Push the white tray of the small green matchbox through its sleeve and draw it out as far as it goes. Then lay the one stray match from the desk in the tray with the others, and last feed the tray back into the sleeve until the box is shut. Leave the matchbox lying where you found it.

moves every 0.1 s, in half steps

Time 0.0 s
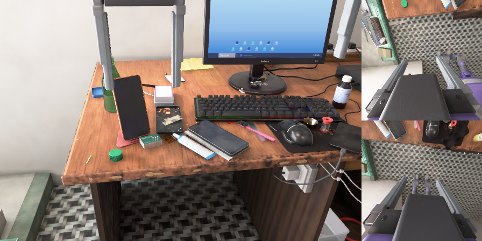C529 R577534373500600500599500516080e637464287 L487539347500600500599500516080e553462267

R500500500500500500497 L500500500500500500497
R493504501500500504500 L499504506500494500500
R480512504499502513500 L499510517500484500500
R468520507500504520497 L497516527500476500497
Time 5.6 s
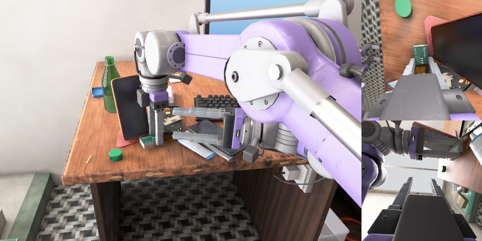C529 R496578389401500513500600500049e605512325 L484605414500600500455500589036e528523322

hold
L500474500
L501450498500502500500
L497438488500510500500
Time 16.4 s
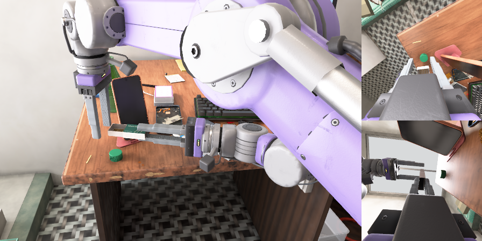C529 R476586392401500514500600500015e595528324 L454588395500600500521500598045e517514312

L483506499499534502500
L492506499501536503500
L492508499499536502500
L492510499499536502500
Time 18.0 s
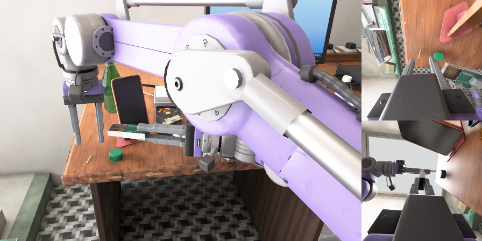C529 R476586392401500514500600500015e595529324 L447595394497600501597503523039e514520312

L494508499499536502497
L494510499499536502500
L495516498499532502497
L496522498500524500500
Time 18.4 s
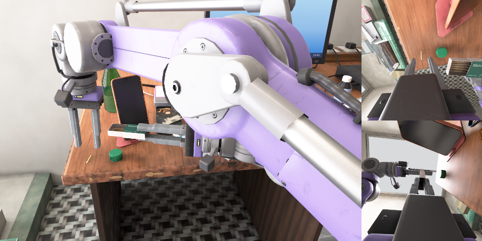C529 R476586392401500514500600500015e595529324 L446598393495600501600505498033e513521312

L497520501498516499497
hold
L500502500500502500497
hold
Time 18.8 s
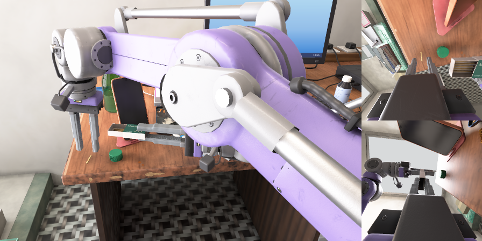C529 R476586392401500514500600500015e595529324 L446600393496600501600504492027e513523312

L500500500500500500497
L500500500
L500508500500498500497
L498522499499496502500
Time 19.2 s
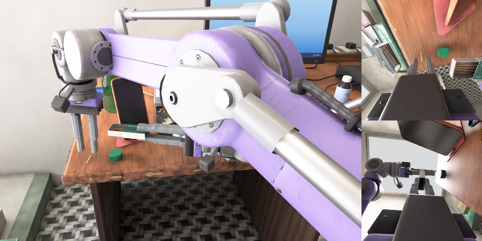C529 R476586392401500514500600500015e595528324 L446601393496600501600504493021e513523312

L498528499499496502497
L498526499
L498520499500500500497
L500514500
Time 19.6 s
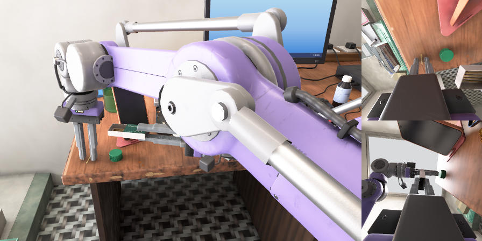C529 R476586392401500514500600500015e595529324 L445607393495600500600505495015e512526313

L500508500500500500497
L500504500
L500502500500500500497
hold
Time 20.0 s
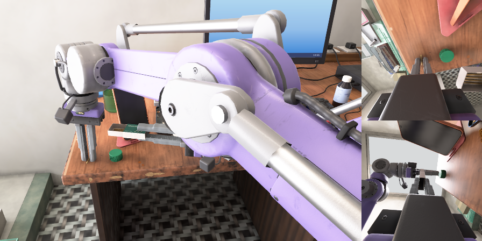C529 R476586392401500514500600500015e595529324 L446607393495600500600505495009e512526313

L500502500500500500497
hold
L498502499500500500497
hold
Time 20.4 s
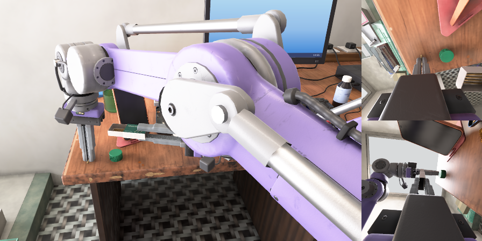C529 R476586392401500514500600500015e595529324 L446607393495600500600505495002e512526313

hold
L497478501500500500507
L497450501
L502424501
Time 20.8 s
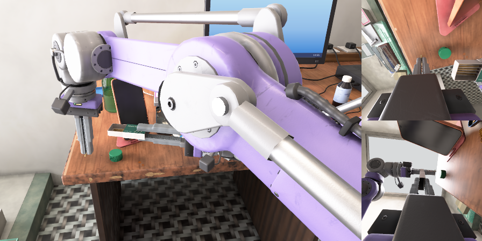C529 R476586392401500514500600500015e595529324 L445600393495600500600505495002e512525312

L503410499500496500500
L507416499500486500500
L511432500500476500500
L514456502500468500500
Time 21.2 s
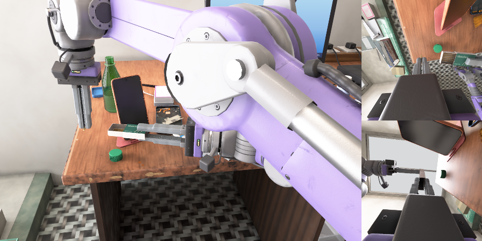C529 R476586392401500514500600500015e595529324 L447583393495600500600505508002e514519311

L515476500501464498500
L515488500501464498500
L515492500501464498500
L515498500501464498500
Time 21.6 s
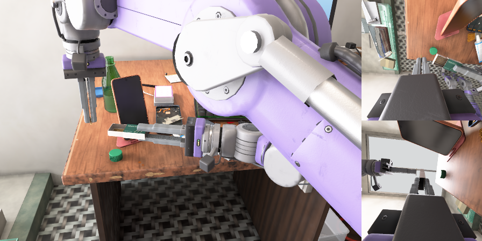C529 R476586392401500514500600500015e595529324 L450580393497600499594503535002e515515311

L515500500501464498500
L517500501500464500500
L517500501500464500500
L517500501501464498500
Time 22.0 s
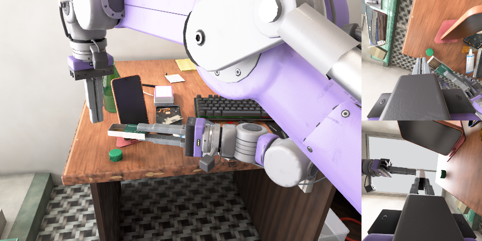C529 R476586392401500514500600500015e595529324 L454580394497600499580503560002e517511311

L515502500503464499500
L515502500503464499500
L517500501501464498500
L515500500500462500500
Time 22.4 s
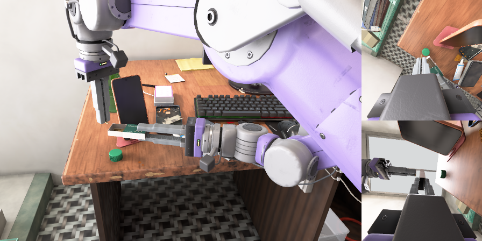C529 R476586392401500514500600500015e595529324 L458581394498600499560501580002e519508310

L515500500500462500500
L516500499501464498500
L515500500501464498500
L515500500501464498500
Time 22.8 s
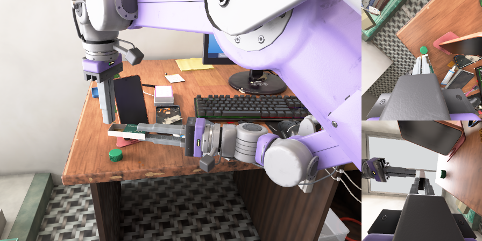C529 R476586392401500514500600500015e595529324 L461581394499600500535501594002e521505310

L517502501501466498500
L517504501500468500500
L515506500500474500500
L509506500500486500500
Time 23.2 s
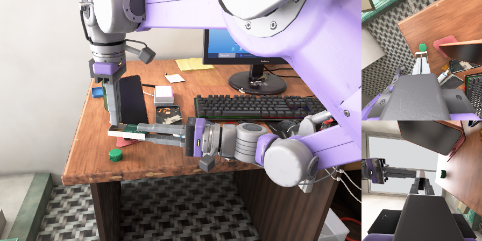C529 R476586392401500514500600500015e595529324 L464582394500600500514500599002e523502309

hold
hold
hold
L500510500
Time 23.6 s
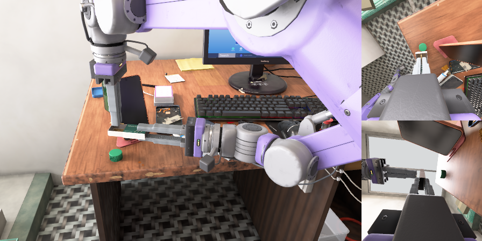C529 R476586392401500514500600500015e595529324 L465582394500600500514500599002e523502309

L500520500501500498500
L500522500
L500520500500500500514
L500512500500500500506
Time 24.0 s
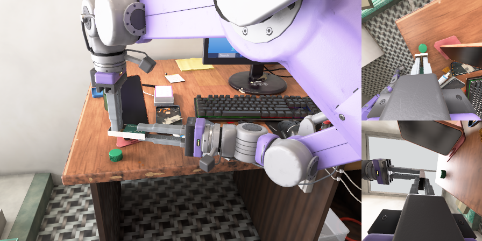C529 R476586392401500514500600500015e595529324 L465587394500600500514500599011e523503310

hold
hold
hold
hold
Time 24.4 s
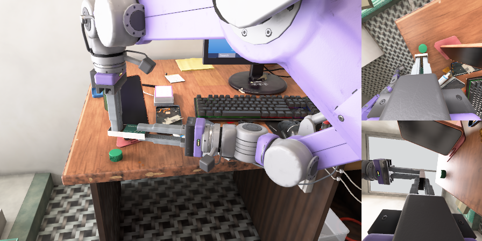C529 R476586392401500514500600500015e595528324 L465587394500600500513500599007e522504310

L500498500
L500484500
L497472501
L483476503
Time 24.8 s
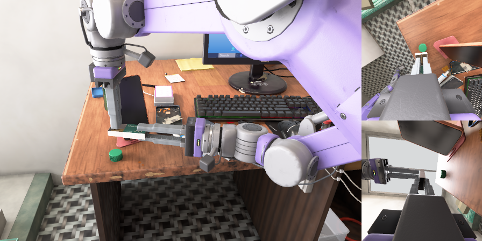C529 R476586392401500514500600500015e595529324 L464583394500600500513500599007e523503309

L468488503
L463502503
L469514506
L483524503
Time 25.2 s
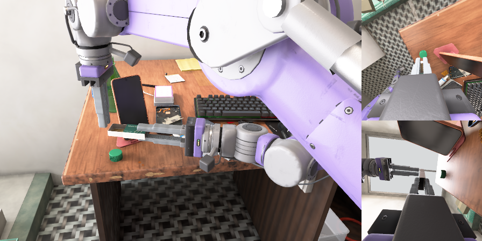C529 R476586392401500514500600500015e595528324 L457584395500600500513500599007e518511311

L496528500
L500518500
hold
hold
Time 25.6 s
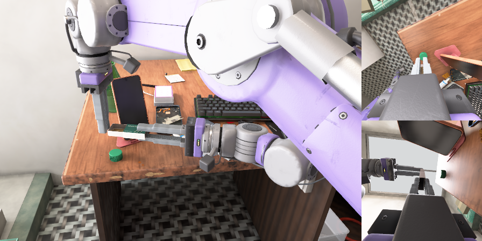C529 R476586392401500514500600500015e595529324 L457587395500600500513500599007e518512311

hold
L514500498
L528500495
L535500496
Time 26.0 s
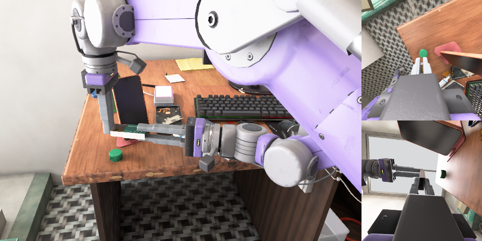C529 R476586392401500514500600500015e595529324 L461587394500600500513500599007e520508311

L535500496
L528500497500500500500
L520500496
L515500496
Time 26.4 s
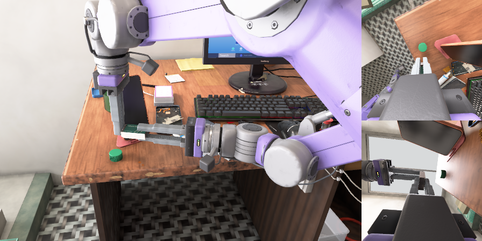C529 R476586392401500514500600500015e595529324 L466587393500600500513500599007e523502309

L512500499
hold
hold
L497500501
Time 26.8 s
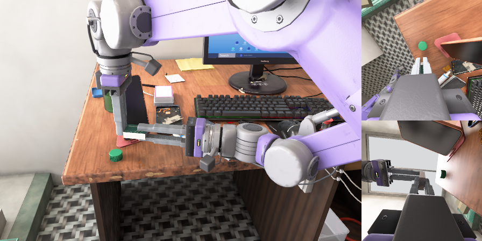C529 R477586392401500514500600500015e595528325 L467587393500600500513500599007e524501309

L496500500500500500537
L496500500
hold
hold
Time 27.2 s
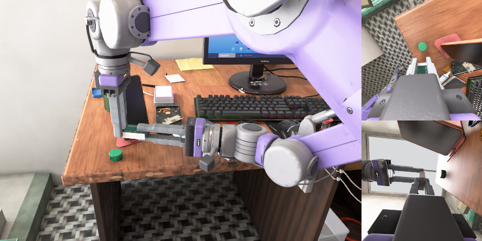C529 R476586392401500514500600500015e595529324 L467587393500600500513500599031e524502309

hold
hold
L503500499
L516498499
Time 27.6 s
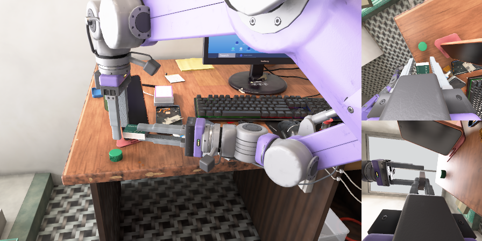C529 R476586392401500514500600500015e595529324 L467587393500600500513500599044e524502309

L532498497
L542496495
L543494493
L537496495
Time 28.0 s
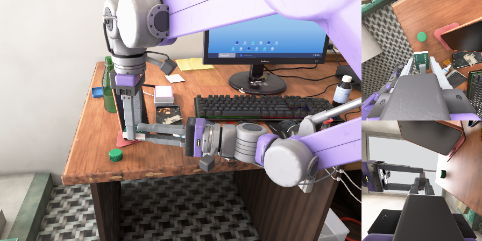C529 R476586392401500514500600500015e595529324 L476586392500600500513500599044e528496307

L532498497500500500500
L521498498
hold
hold
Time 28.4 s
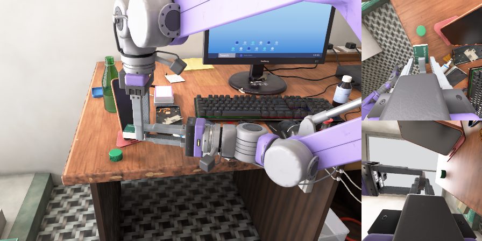C529 R476586392401500514500600500015e595529324 L479586392500600500513500599044e531493306

L498500499500500500497
hold
L500500500500500500497
hold
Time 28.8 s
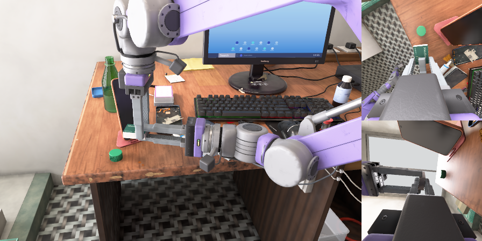C529 R476586392401500514500600500015e595529324 L479586392500600500513500599038e531493306

L500500500500500500497
hold
L500500500500500500497
hold
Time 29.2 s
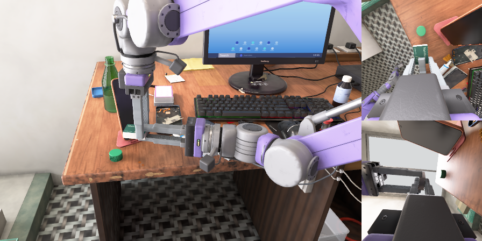C529 R476586392401500514500600500015e595528324 L479586392500600501513499599036e531493306

hold
hold
R500500500500500500516
hold
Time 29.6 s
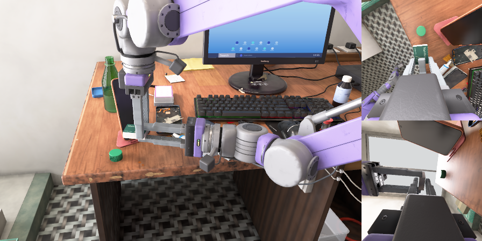C529 R476586392401500514500600500027e595529324 L479586392500600501513499599036e531493306

hold
hold
R510500498
R528500495
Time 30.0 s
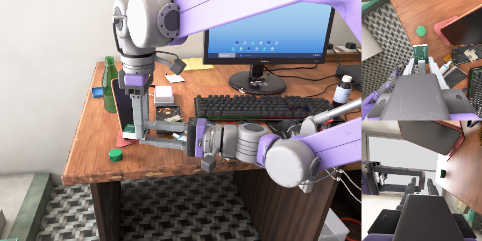C529 R478586392401500514500600500031e596528325 L479586392500600501513500599036e531493306

R549496494 L501502507500494500500
R567490493 L506504520500484500500
R577480491 L509506533500474500500
R577466491 L511508538500468500500
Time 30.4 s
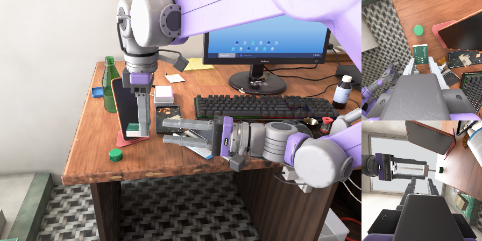C529 R493583390401500514500600500031e601518326 L481587397500600500499500600036e530496309

R572460491500500500530 L510508540500468500500
R566460490 L510508542500468500500
R554468492 L510510542500466500500
R539478496 L512512541502466501500
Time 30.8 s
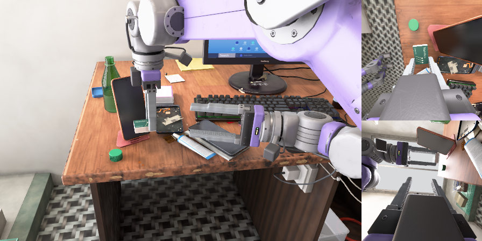C529 R507575388401500514500600500060e609506325 L483589406500600500473500596036e530505315

R523486497 L510518540502468501500
R510494498 L509528537500470500500
L506542529500478500500
R499500502 L503550517502488501500
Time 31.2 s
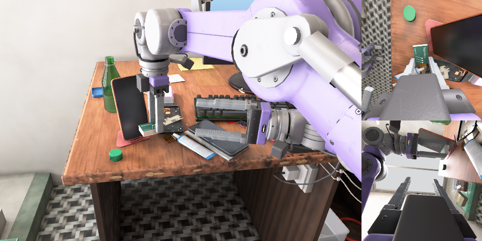C529 R509574388401500514500600500061e611504325 L485597413499600500455500589036e529516320

L500548504
L500538500
L500528500
L500520500
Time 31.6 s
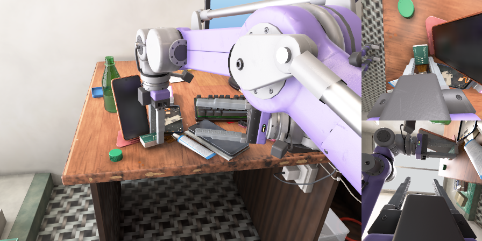C529 R509574388401500514500600500061e611504325 L485604413499600501454499589036e529520321

L500512500
hold
hold
L500500500
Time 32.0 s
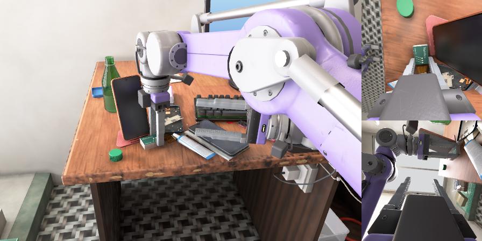C529 R509574388401500514500600500061e611504325 L485605413499600501454499589036e529520321

hold
L498500499500500500505
hold
L500500500
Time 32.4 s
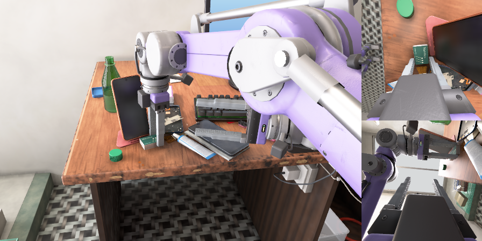C529 R509574388401500514500600500061e611504325 L485605413499600501454499589041e529520321

hold
L500488500
L500466500
L501448498
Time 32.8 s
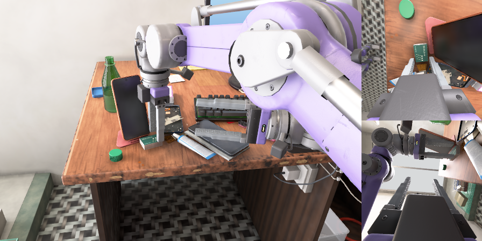C529 R509574388401500514500600500061e611504325 L485601413499600501454499589041e529519321

L501440494
L503432484500500500529
L506422472
L506424468
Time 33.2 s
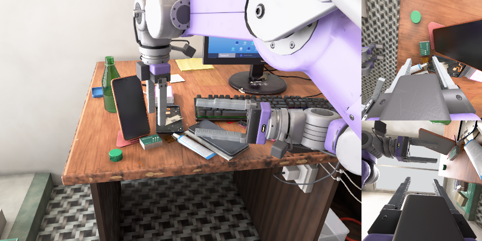C529 R509574388401500514500600500061e611504325 L486585409499600501454499589063e531508317

L505440474
L505464485
hold
L500498500
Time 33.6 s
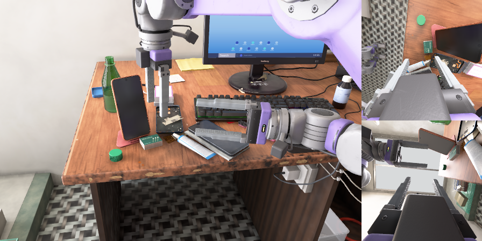C529 R509574388401500514500600500061e611504325 L486578406499600501454499589070e532500313

hold
hold
hold
hold
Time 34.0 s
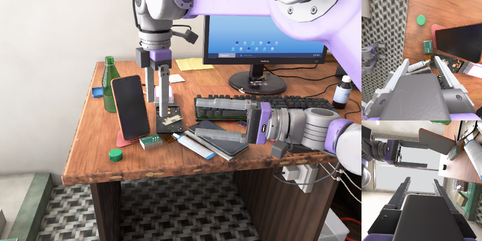C529 R509574388401500514500600500061e611504325 L486578406499600501454499589070e532500313

hold
hold
hold
hold
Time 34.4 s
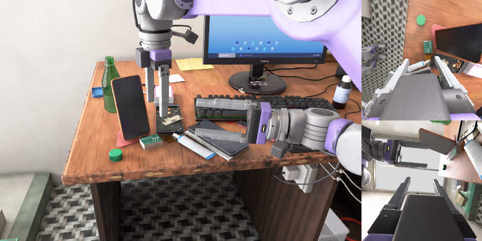C529 R509574388401500514500600500061e611504325 L486578406499600501454499589070e532500313

hold
hold
hold
hold
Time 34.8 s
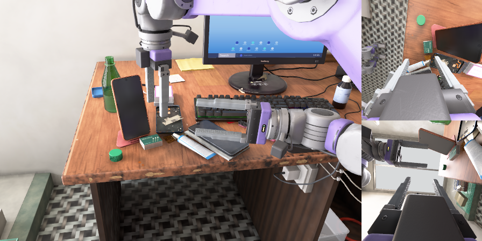C529 R509574388401500514500600500061e611504325 L486578406499600501454499589070e532500313

hold
hold
hold
hold
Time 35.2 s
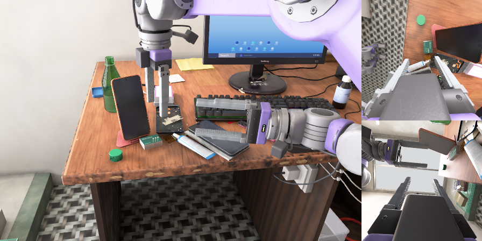C529 R509574388401500514500600500061e611504325 L486578406499600501454499589070e532500313

done
